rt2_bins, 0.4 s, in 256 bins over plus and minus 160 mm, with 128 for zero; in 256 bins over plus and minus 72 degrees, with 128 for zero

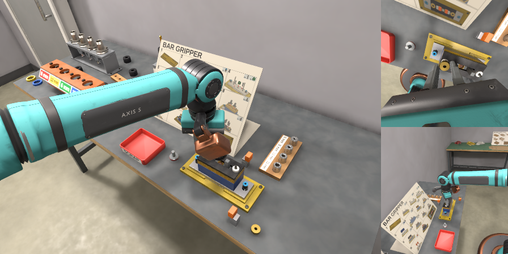R 551 -270 123, 0 0 -100, 26 -97 0, 28. Camera 90 -457 666, 66 32 -68, 37 -93 -9

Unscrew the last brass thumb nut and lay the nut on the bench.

0 128 128 128 128 128 125 190
